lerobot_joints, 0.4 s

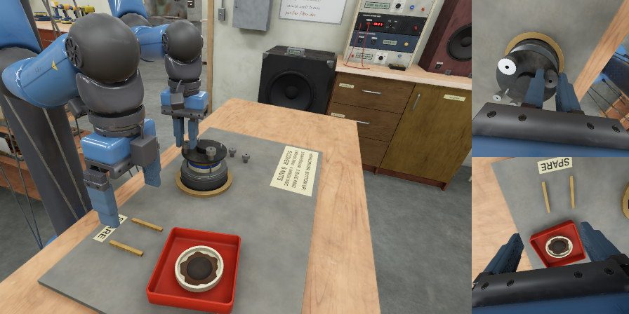R joints 25 10 103 0 -113 -16, 450 -386 1005, 0 0 -100, 15 99 0, 94. L joints -44 29 72 0 -101 135, 456 -153 987, 0 0 -100, -100 -1 0, 22. Torso joints 825. Base. Camera 655 -673 1287, -12 84 -52, 98 18 7
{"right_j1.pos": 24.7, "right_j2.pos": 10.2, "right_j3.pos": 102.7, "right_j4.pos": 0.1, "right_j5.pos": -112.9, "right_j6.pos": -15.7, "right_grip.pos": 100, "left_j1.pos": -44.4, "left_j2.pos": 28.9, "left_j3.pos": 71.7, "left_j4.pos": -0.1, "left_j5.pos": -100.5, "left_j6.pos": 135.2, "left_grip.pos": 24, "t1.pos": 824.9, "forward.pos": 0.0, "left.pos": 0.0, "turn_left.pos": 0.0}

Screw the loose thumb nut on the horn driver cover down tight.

{"right_j1.pos": 24.7, "right_j2.pos": 10.2, "right_j3.pos": 102.7, "right_j4.pos": 0.1, "right_j5.pos": -112.9, "right_j6.pos": -15.7, "right_grip.pos": 100, "left_j1.pos": -44.4, "left_j2.pos": 28.9, "left_j3.pos": 71.6, "left_j4.pos": 0.0, "left_j5.pos": -100.4, "left_j6.pos": 81.0, "left_grip.pos": 0, "t1.pos": 824.9, "forward.pos": 0.0, "left.pos": 0.0, "turn_left.pos": 0.0}
